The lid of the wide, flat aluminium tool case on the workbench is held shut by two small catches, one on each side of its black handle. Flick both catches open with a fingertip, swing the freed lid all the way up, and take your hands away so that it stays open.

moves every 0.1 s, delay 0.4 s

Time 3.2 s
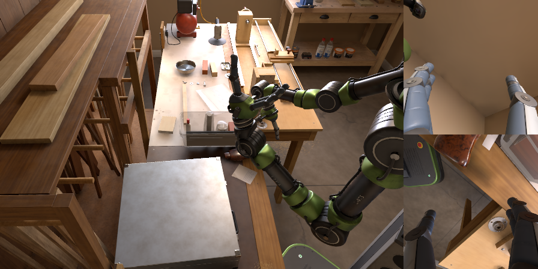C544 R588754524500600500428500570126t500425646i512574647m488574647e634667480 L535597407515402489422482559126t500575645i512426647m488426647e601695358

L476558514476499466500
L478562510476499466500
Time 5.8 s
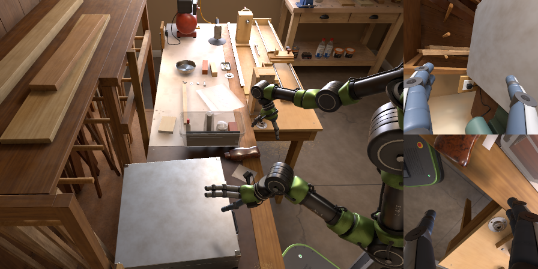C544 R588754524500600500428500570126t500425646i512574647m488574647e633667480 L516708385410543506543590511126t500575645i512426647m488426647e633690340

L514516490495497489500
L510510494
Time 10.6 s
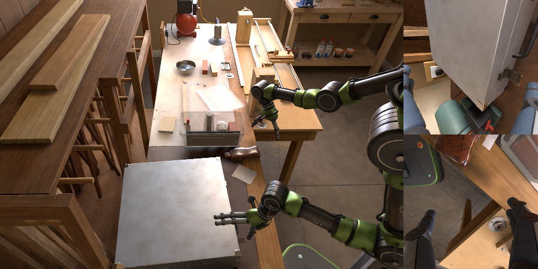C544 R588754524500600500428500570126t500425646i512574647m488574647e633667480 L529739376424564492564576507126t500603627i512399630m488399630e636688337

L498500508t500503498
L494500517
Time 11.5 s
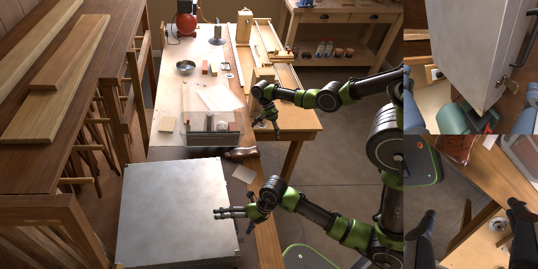C544 R588754524500600500428500570126t500425646i512574647m488574647e633667480 L527739383424564492564577507126t500603627i512399630m488399630e630690337

L481512521
L487516509
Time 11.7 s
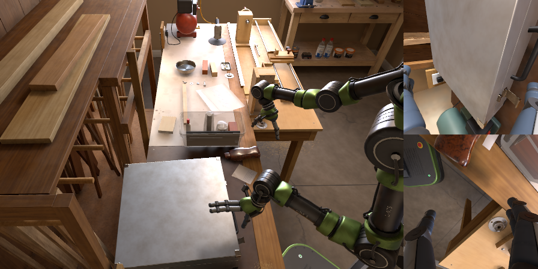C544 R588754524500600500428500570126t500425646i512574647m488574647e633667480 L523740390424564492564577507126t500603627i512399630m488399630e623692340

L494518503
L499517501
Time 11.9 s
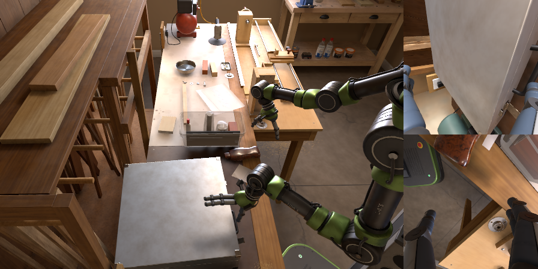C544 R588754524500600500428500570126t500425646i512574647m488574647e634667480 L519741397424564492564577507126t500603627i512399630m488399630e617694344

L503515500
L510510501
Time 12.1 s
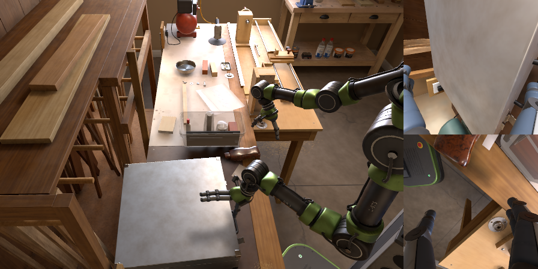C544 R588754524500600500428500570126t500425646i512574647m488574647e634667480 L516742401424564492564577507126t500603627i512399630m488399630e613694347

L518506501
L525504501
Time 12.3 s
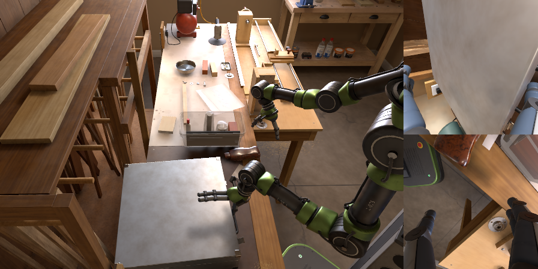C544 R588754524500600500428500570126t500425646i512574647m488574647e634668480 L514745402424564492564576507126t500603627i512399630m488399630e611695349

L529503502t500506494
L532503502t500511490
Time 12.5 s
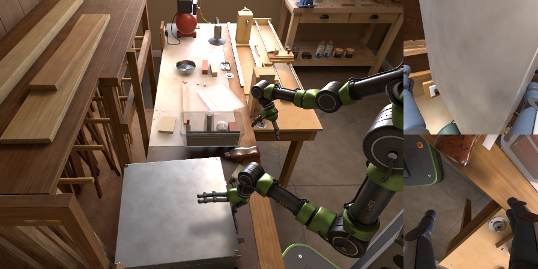C544 R588754524500600500428500570126t500425646i512574647m488574647e634668480 L514747402424564492564576507126t500602628i512399630m488399630e611695349

L533502502t500516486
L524500501t500518484
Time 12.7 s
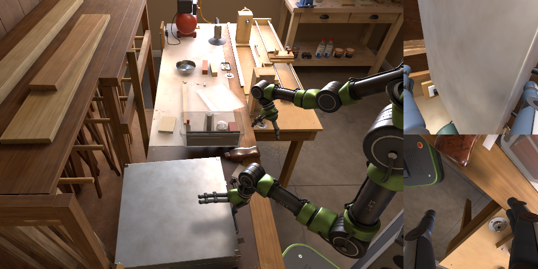C544 R588754524500600500428500570126t500425646i512574647m488574647e634667480 L515748402424564492564576507126t500598631i512399630m488399630e612695348

L515495499t500518483
L507485499t500518483
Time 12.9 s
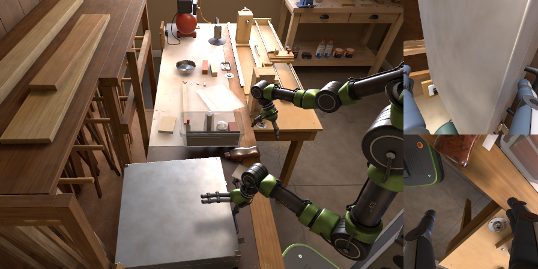C544 R588754524500600500428500570126t500425646i512574647m488574647e633667480 L518748403424564492564577507126t500591636i512399630m488399630e613694346

L504473501t500515485
L506460511t500512485
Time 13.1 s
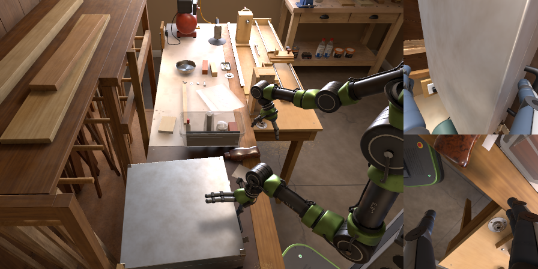C544 R588754524500600500428500570126t500425646i512574647m488574647e634668480 L522748403424564492564577507126t500593635i512399630m488399630e615694344

L508452523500499499500t500508490
L506452537t500498501
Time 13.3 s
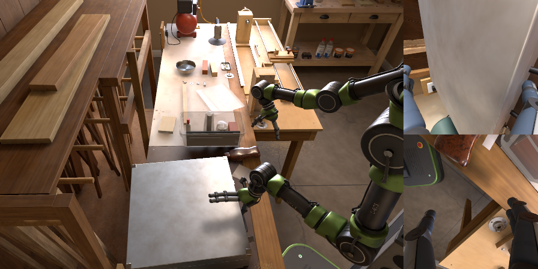C544 R588754524500600500428500570126t500425646i512574647m488574647e634668480 L525748404424564492564577507126t500599630i512399630m488399630e615694343

L503458548500498500500t500495505
L499469556t500494506
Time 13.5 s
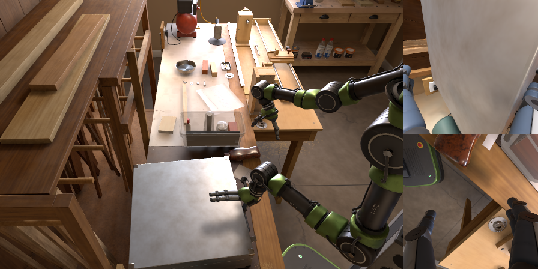C544 R588754524500600500428500570126t500425646i512574647m488574647e634668480 L525745404423564492563577507126t500606625i512399630m488399630e616694342

L497478562t500498502
L495484565
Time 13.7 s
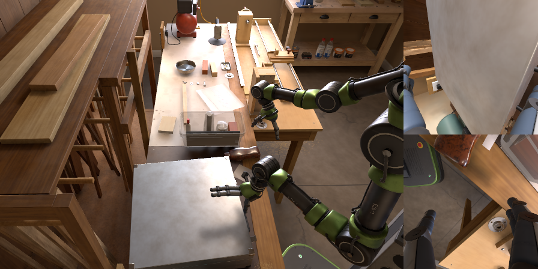C544 R588754524500600500428500570126t500425646i512574647m488574647e634668480 L527739406424564492564577507126t500609621i512399630m488399630e614694343

L495487563
L497490547
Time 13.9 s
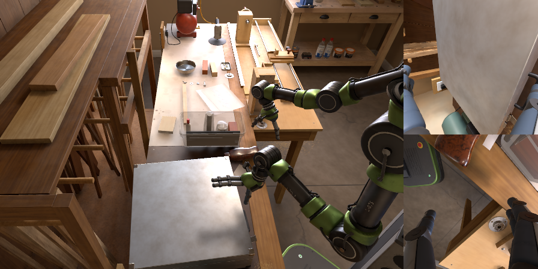C544 R588754524500600500428500570126t500425646i512574647m488574647e634667480 L527732412424564491564577508126t500605625i512399630m488399630e610695347

hold
hold
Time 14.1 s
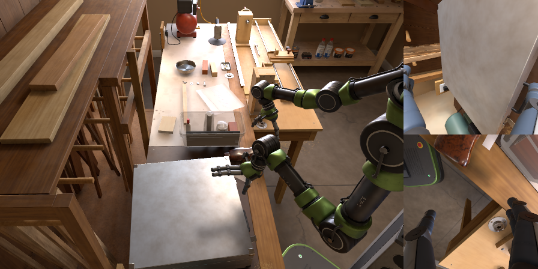C544 R588754524500600500428500570126t500425646i512574647m488574647e633667480 L527728421424564491564577508126t500604626i512399630m488399630e605695354

hold
hold
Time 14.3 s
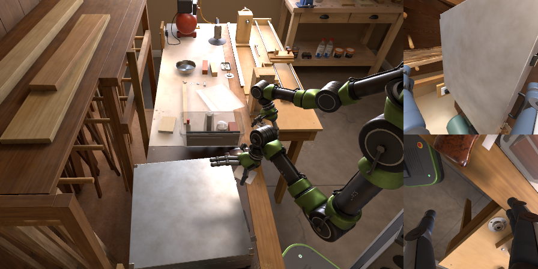C544 R588754524500600500428500570126t500425646i512574647m488574647e634667480 L526726432424564490564577508126t500603626i512399630m488399630e600695362

hold
L494509497
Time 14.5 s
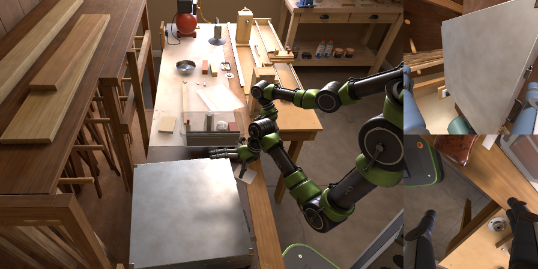C544 R588754524500600500428500570126t500425646i512574647m488574647e634668480 L526725438424564490564577508126t500603627i512399630m488399630e598694367

L488518495500499500500
L486523494
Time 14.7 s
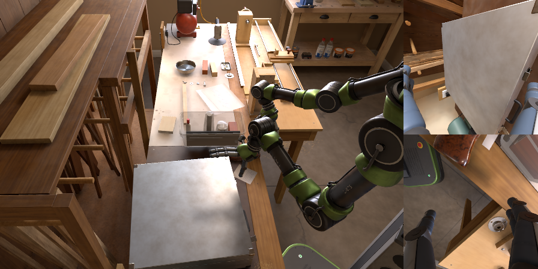C544 R588754524500600500428500570126t500425646i512574647m488574647e634668480 L526724439424564490564577508126t500603627i512399630m488399630e598694368

L489524495
L493522497
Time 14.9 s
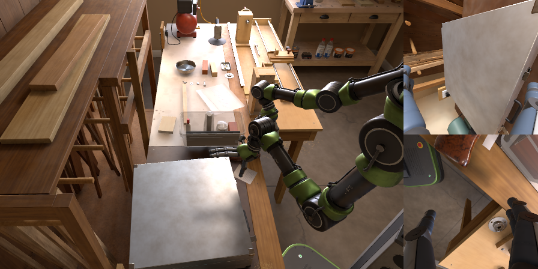C544 R588754524500600500428500570126t500425646i512574647m488574647e634668480 L526724438424564491564577508126t500603627i512399630m488399630e598694368

L497521498
L499520498
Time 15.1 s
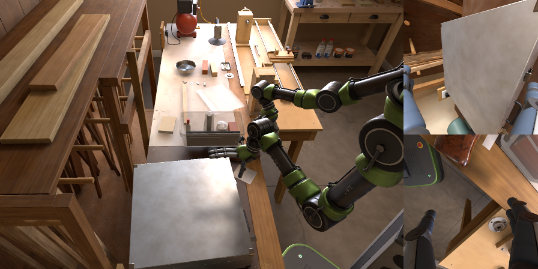C544 R588754524500600500428500570126t500425646i512574647m488574647e634668480 L524726438424564490564577508126t500603627i512399630m488399630e597694368

L501519499
L505519499
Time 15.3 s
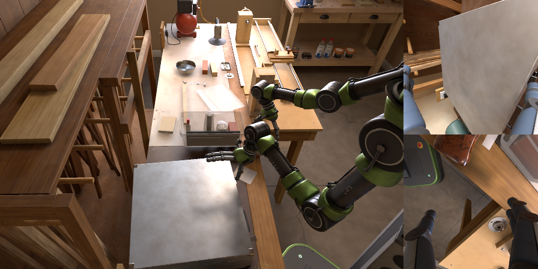C544 R588754524500600500428500570126t500425646i512574647m488574647e634668480 L522730437424564490564577509126t500603627i512399630m488399630e597694368

L509518499
L513515500t500504496
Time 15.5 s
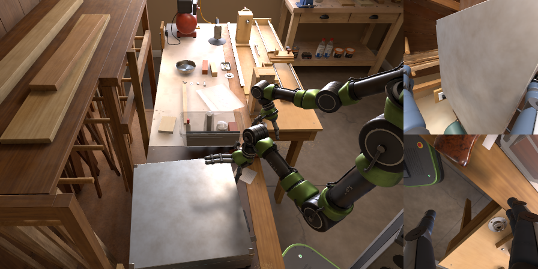C544 R588754524500600500428500570126t500425646i512574647m488574647e634668480 L521733437424564490564576509126t500604626i512399630m488399630e597694367

L515513500t500508493
L516514500t500512489
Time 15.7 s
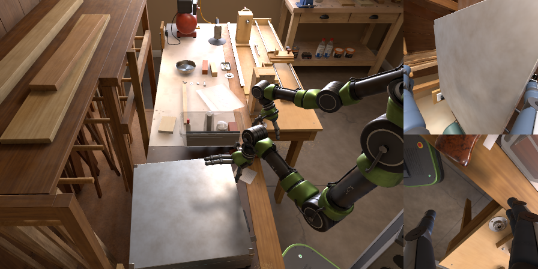C544 R589754524500600500428500570126t500425646i512574647m488574647e634667480 L522734437426566491566575509126t500601628i512399630m488399630e597694368

L512510500t500506494
L510507499
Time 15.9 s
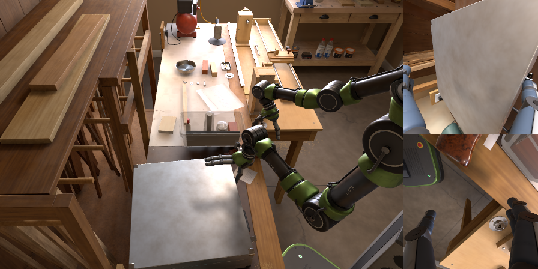C544 R589754524500600500428500570126t500425646i512574647m488574647e633667480 L523735438427568491568573509126t500597632i512399630m488399630e596693368

L509507499t500503497
L510505499
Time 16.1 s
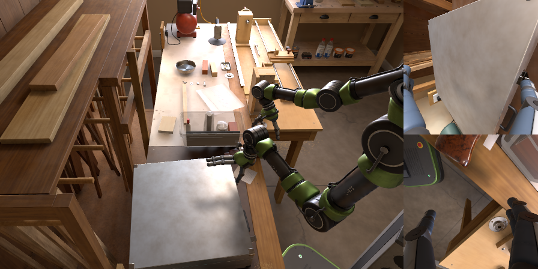C544 R588754524500600500428500570126t500425646i512574647m488574647e633667481 L526737438428569491569572509126t500601628i512399630m488399630e597694367

L513503500
L516500501t500502498
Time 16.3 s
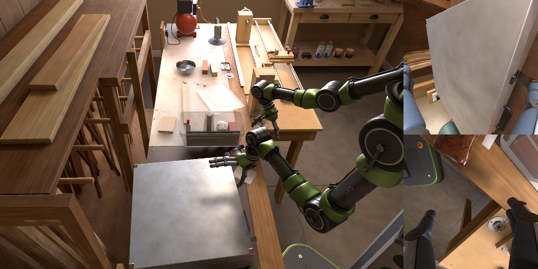C544 R588755525500600500428500570126t500425646i512574647m488574647e633667480 L528739439427567490567574508126t500604626i512399630m488399630e598694366

L518497502t500499500
L514496501t500499501
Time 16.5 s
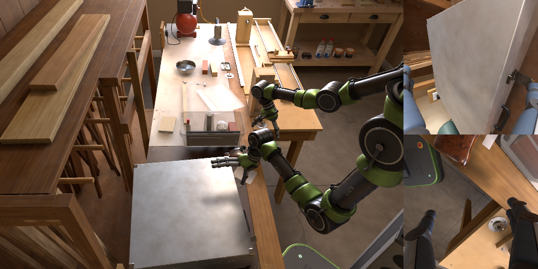C544 R588754524500600500428500570126t500425646i512574647m488574647e634668480 L529740438425566490565575509126t500604626i512399630m488399630e599694365

hold
hold
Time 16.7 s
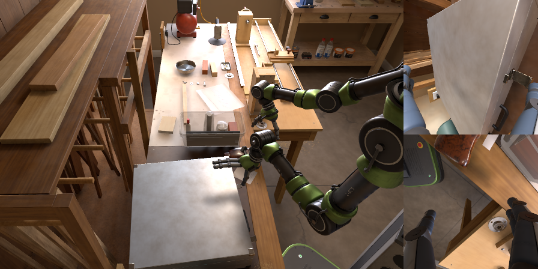C544 R588754524500600500428500570126t500425646i512574647m488574647e634668480 L530740438425565490564576509126t500604626i512399630m488399630e600694365

hold
hold
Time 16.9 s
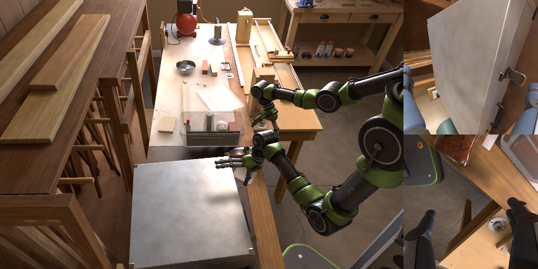C544 R588754524500600500428500570126t500425646i512574647m488574647e634668480 L533740439424565490564576509126t500604626i512399630m488399630e600695364

hold
Lt500496504i500502502m500502502
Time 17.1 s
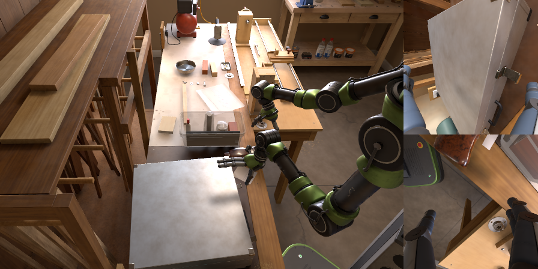C544 R588754524500600500428500570126t500425646i512574647m488574647e634668480 L535740439424564490564577509126t500603627i512399630m488399630e601695363

Lt500487511i500511509m500511509
Lt500478515i500521514m500521514
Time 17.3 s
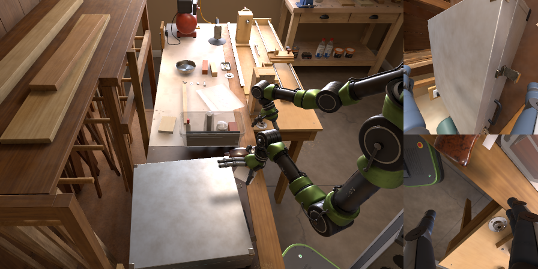C544 R588754524500600500428500570126t500425646i512574647m488574647e634668480 L535740439424564490564577509126t500603626i512399630m488399630e601695363

Lt500476515i500524515m500524515
Li500518510m500518510
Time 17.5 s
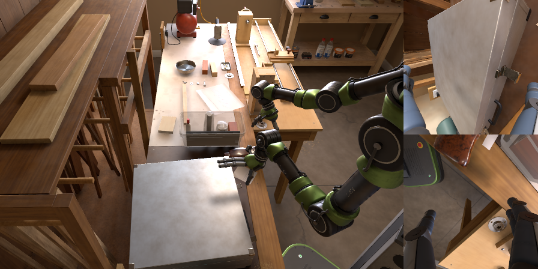C544 R588754524500600500428500570126t500425646i512574647m488574647e634668480 L535740439424564490564576509126t500603626i512399630m488399630e601695363

hold
hold
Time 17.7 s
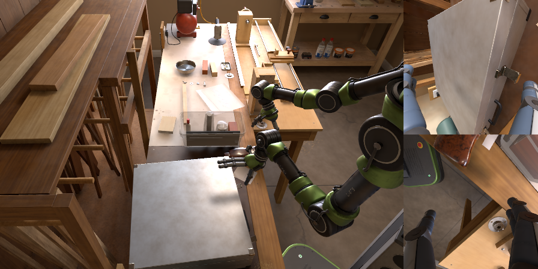C544 R588754524500600500428500570126t500425646i512574647m488574647e634668480 L535740439424564490564576509126t500596633i512404634m488404634e601695363

hold
L504501500499500505500t500495500i500505500m500505500
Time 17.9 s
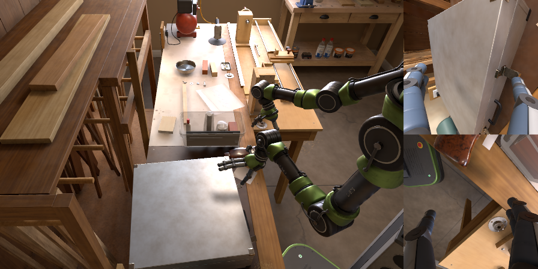C544 R588754524500600500428500570126t500425646i512574647m488574647e634668480 L535740439424564490564576509126t500581643i512419644m488419644e601695363

L507502501499500510500t500494500i500505500m500505500
L510504501498501515500t500495500i500504500m500504500
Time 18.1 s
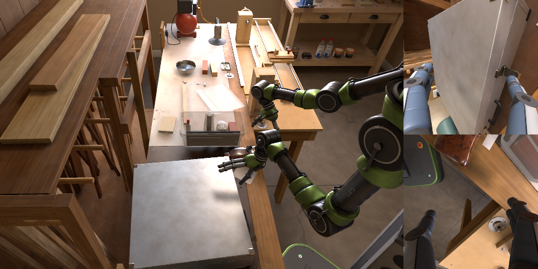C544 R588754524500600500428500570126t500425646i512574647m488574647e634668480 L535740439424564490564576509126t500576645i512425646m488425646e601695363

L509506501498501518500t500495500i500504500m500504500
L506506500498500518500t500495500i500504500m500504500
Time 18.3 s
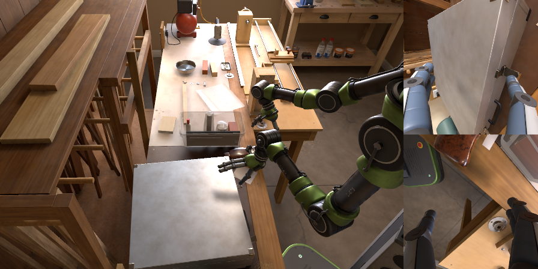C544 R588754524500600500428500570126t500425646i512574647m488574647e634668480 L535740439424564490564577509126t500575645i512426647m488426647e601695363

L502506499498500517500t500495500i500504500m500504500
L498505499498500512500t500495500i500504500m500504500
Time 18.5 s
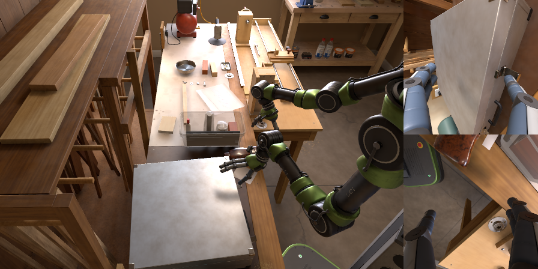C544 R588754524500600500428500570126t500425646i512574647m488574647e634668480 L536740439421560489560580508123t500571645i512430647m488430647e601695363

L495506498t500495500i500504500m500504500
L495505498t500495500i500504500m500504500
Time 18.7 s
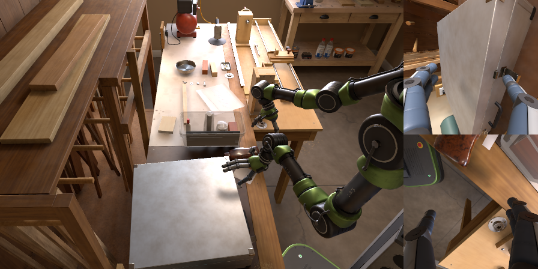C544 R588754524500600500428500570126t500425646i512574647m488574647e634668480 L537741439415552489552585507118t500568646i512433647m488433647e602695362

L496504498t500496500i500503500m500503500
L498500499t500496500i500504500m500504500
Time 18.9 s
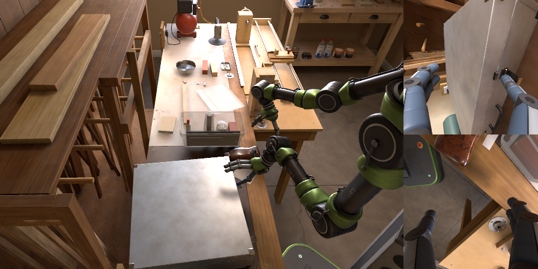C544 R588754524500600500428500570126t500425646i512574647m488574647e634668480 L537742439411544488544590506112t500565646i512435647m488435647e603695362

L499495499t500495500
L499488499t500495500i500504499m500504499
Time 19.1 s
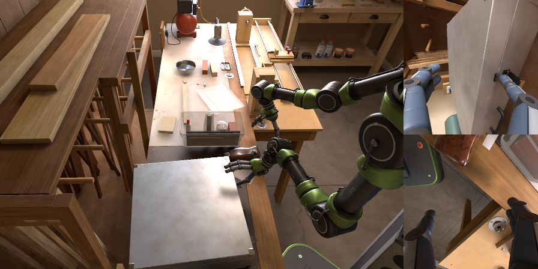C544 R588754524500600500428500570126t500425646i512574647m488574647e634668480 L536742439410541488541591505106t500561646i512438647m488438647e603695362

L498481499t500499500i500504499m500504499
L497471499500500502500i500504500m500504500
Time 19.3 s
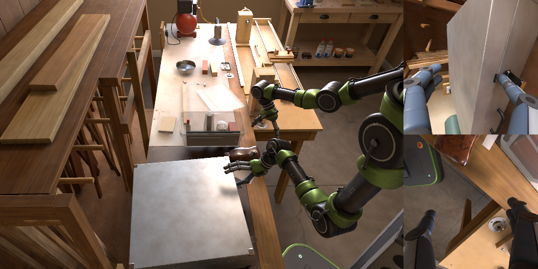C544 R588754524500600500428500570126t500425646i512574647m488574647e634668480 L536743439410541488541591505103t500560645i512440647m488440647e603695362

L496463498500500503500i500505500m500505500
L494454498500500504500t500497501i500506500m500506500
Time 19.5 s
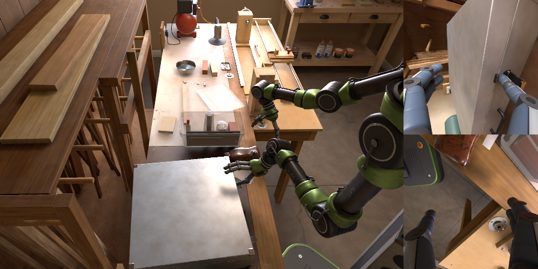C544 R588754524500600500428500570126t500425646i512574647m488574647e634668480 L536743439410541488541591505101t500560645i512442647m488442647e603695362

L491446497500500505500
L487440497500500506500t500497501i500505500m500505500
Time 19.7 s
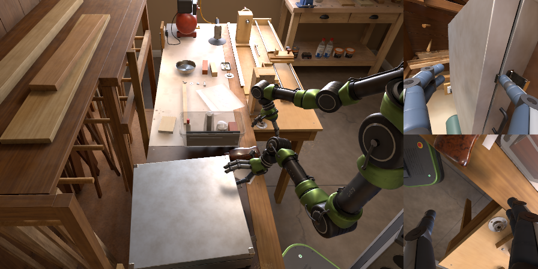C544 R588754524500600500428500570126t500425646i512574647m488574647e634668480 L535740439410541488541591505099t500561645i512445646m488445646e603695362

L483436497499500506500i500506500m500506500
L480434496499499507500t500497501
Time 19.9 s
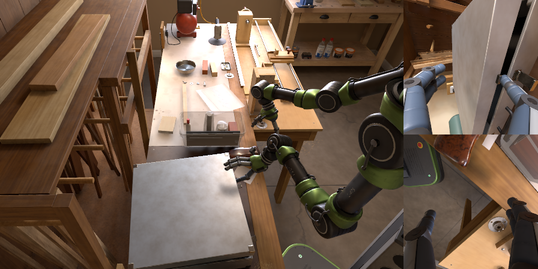C544 R588754524500600500428500570126t500425646i512574647m488574647e634668480 L535735439409540488539592505098t500562644i512447647m488447647e603695361

L478434496499499507500i500505500m500505500
L475435495499499508500t500497501i500505500m500505500
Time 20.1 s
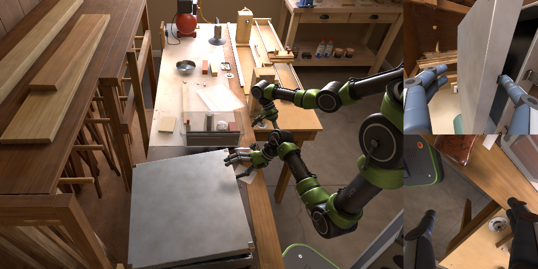C544 R588754524500600500428500570126t500425646i512574647m488574647e634668480 L534727439408538488538593505096t500563644i512450646m488450646e603695361

L472436494499500508500i500505500m500505500
L467438494499500508500i500505500m500505500
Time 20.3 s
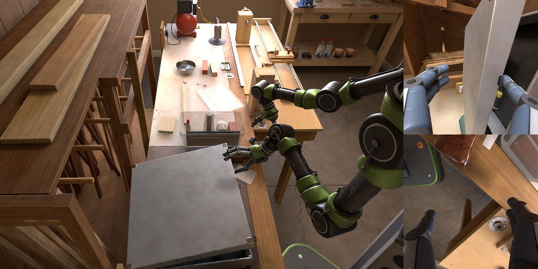C544 R588754524500600500428500570126t500425646i512574647m488574647e634667480 L531717439407535488535594504093t500564644i512454646m488454646e603695362

L464440493499500508500t500497501i500505500m500505500
L459444493499500508500i500505500m500505500
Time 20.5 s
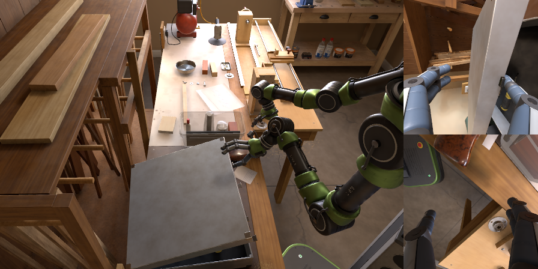C544 R588754524500600500428500570126t500425646i512574647m488574647e634667480 L528707438406532488532595504091t500564644i512456646m488456646e602695364

L456447492499500508500i500505500m500505500
L454450492499500508500i500505500m500505500
